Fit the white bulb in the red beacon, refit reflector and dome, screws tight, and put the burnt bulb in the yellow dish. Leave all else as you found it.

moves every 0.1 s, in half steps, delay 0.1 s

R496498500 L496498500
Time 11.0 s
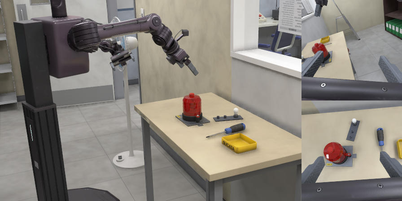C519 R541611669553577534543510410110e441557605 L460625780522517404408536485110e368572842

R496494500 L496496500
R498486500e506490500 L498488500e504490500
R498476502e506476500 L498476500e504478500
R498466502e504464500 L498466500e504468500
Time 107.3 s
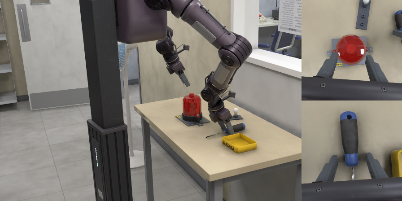C519 R582681653539591516539499408055e571573576 L541636701545589508517500402055e482536759

L522544502e511532489
L520540501e503536490
L516532501e505526492
L512522503
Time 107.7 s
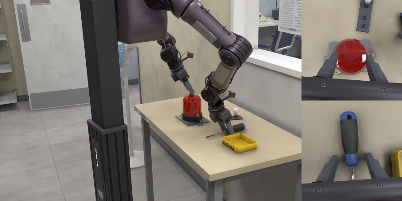C519 R582681653538591516539500408055e571574576 L546646701546588509517500402055e484542756

L504510500
L500502498
hold
L498498500500500500460
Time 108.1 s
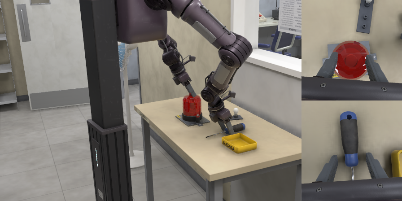C519 R582681653539591516539499408055e571573576 L548649702546588508517500402055e485544756

L498500500500500500460
L498500500500500500460
hold
hold
L498498498500500500460
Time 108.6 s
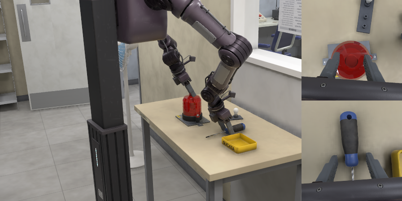C519 R582681653538591516539499408055e571573576 L548649702546588508517500402040e485544756

L498498498500500500468
hold
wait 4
L498496500
L498492500
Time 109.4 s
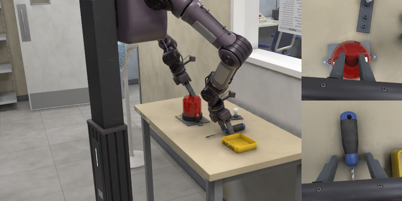C519 R582681653538591516539499408055e571573576 L548649702546588508517500401025e485544756

L498490500
L498490500
L500492500
L500492498
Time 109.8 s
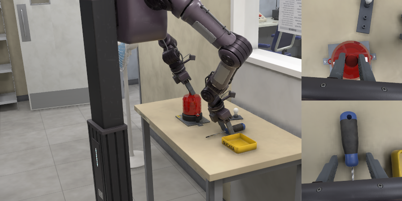C519 R582681653539591516539499408055e571573576 L548648702546589508517500402025e485543756

L498494498
hold
hold
R498488500 L498488500
R498474500500500500489 L498474500
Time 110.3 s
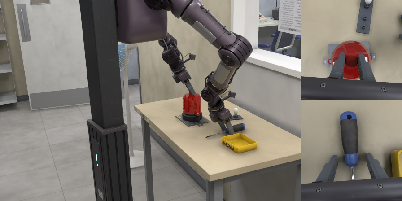C519 R582681653539591516539499408055e571573576 L548647702546588508517500402025e485543756

R498454500500498500500 L498456498
R496438502500494500500 L498440498
R483428515500484500500 L498430500
R468428530502474502500 L500430502
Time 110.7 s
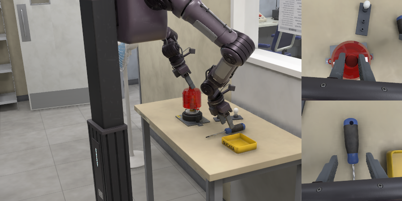C519 R582671654538591517541500409052e573570572 L548638702546588508517500401025e482539758

R459436539502470502500 L505440510
R454444547502468500500 L510456525
R450450550502466500500 L520478548
R448454550502466500500 L531498567e477480506
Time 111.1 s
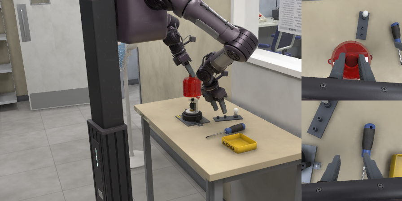C519 R572655663532591527563501422044e576567573 L550625706546589508517500401025e477533760

R448458550502466498500 L536518577e482488505
R448460552504466498500 L536534579
R448464552504466498500 L533546575
R446466552506466496500 L531552571
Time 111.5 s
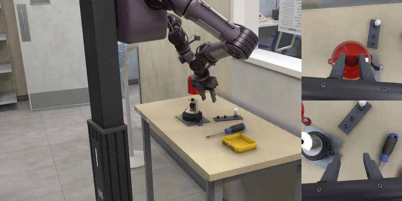C519 R561646675524590537581502442044e578567580 L558630723546589508517500402025e474532761

R448470552506466496500 L529558564
R450474552506468496500 L524566556
R456480551506472494500 L519566542
R463490545506476494500 L512562527
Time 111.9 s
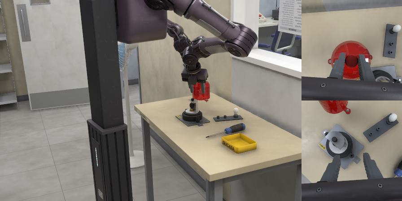C519 R551641686517588545592502461044e578567587 L564643736546589508517500401025e477536760

R473500534504482496500 L505546512
R487506519502488498500 L500528502
R495504508 L498510496
hold
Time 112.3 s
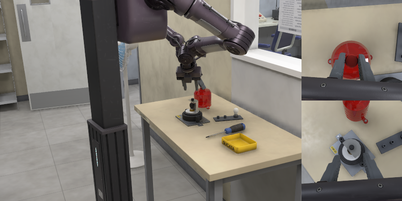C519 R545640694513586549597499475044e578567594 L566654741546588508517500401025e480542758

hold
hold
hold
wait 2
R500498496
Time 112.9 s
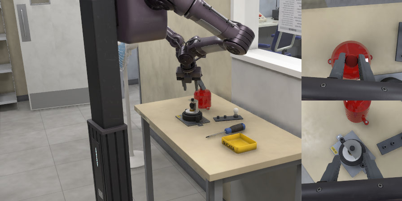C519 R545641695513586550597500475044e578567594 L566654740546588508517500402025e481542758

L500496496
hold
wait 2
R500508502502500500500
R501520508 L498498498
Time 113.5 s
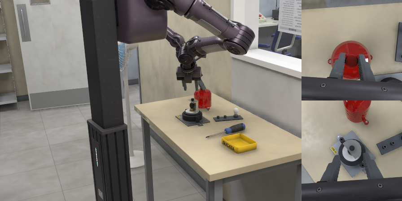C519 R545641695513586550597500475044e578567594 L566654740546588508517500402025e481542758

R505534516502500500500 Le510496499
R506542525
R506542525
R504536520
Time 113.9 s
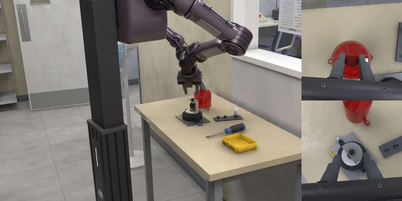C519 R546648699513585551597500475044e577568598 L566654740546588508517500402025e481541758

R503530514
R501522508
R500510504
R500502500
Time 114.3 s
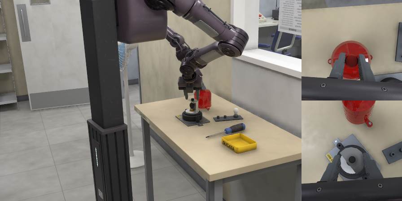C519 R547655703513585551597500475044e575570602 L566654740546588508517500402025e481541758

hold
R498498498502500500460
R498498498502500500460
R500498496500500500460
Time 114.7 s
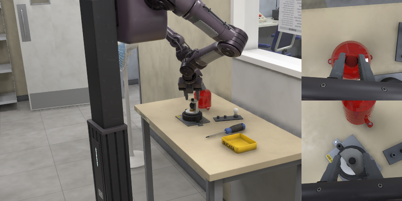C519 R547655703513585551597500475044e575570602 L566654740546588508517500402025e481541758

hold
hold
R498500498500500500471
hold
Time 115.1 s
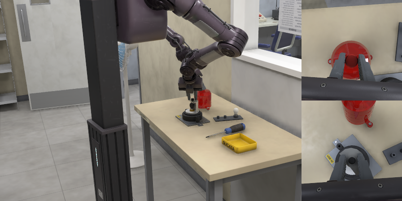C519 R547655703513585551597500475013e575570602 L566654740546588508517500402025e481541758

hold
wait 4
R500488498
R500476498
R500458498
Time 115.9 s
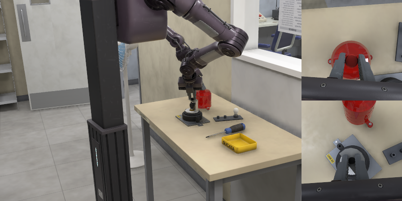C519 R547653703513585551597500475012e575570602 L566654740546588508517500402025e481541758

R498444496
R501438492
R497444484
R491464457
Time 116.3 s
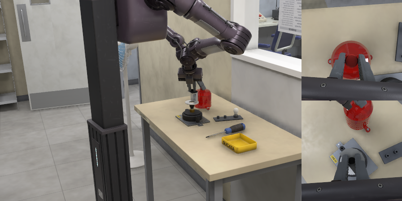C519 R547641702513585551597500475012e578567599 L566654740546588508517500402025e481541758

R487488429
R485512411
R483528404
R481540404
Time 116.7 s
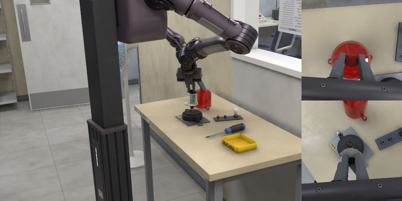C519 R544642684513585551597500475012e580564585 L566654740546588508517500401025e481541758

R483548410
R486558421
R487564431
R491558455500500500500
